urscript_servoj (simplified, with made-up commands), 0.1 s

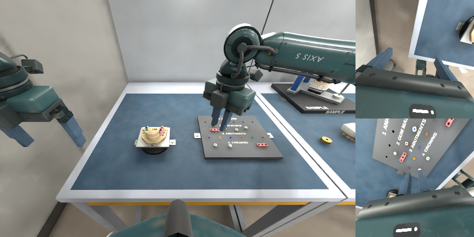R joints 106 37 -90 109 -74 95 -59, 406 -120 87, -1 1 -100, -75 -66 0, 19. L joints -7 125 26 128 -53 81 -134, 311 277 124, 0 0 -100, 0 -100 0, 110. Torso joints 274. Base. Head 0 40. Camera 114 0 351, 77 0 -64, 0 -100 0
right: servoj([1.8568, 0.6492, -1.5689, 1.8956, -1.2834, 1.6560, -1.0310])
right: rq_move(211)
left: servoj([-0.1301, 2.1753, 0.4542, 2.2403, -0.9269, 1.4086, -2.3442])
left: rq_move(0)
set_torso([0.274])
set_base([0.000, 0.000, 0.0000])
set_head([0.0014, 0.6967])

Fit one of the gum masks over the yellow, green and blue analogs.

right: servoj([1.8720, 0.8198, -1.6066, 1.9845, -1.2969, 1.6557, -0.8477])
left: servoj([-0.1298, 2.1770, 0.4552, 2.2397, -0.9259, 1.4096, -2.3440])
set_base([0.000, 0.000, -0.0001])
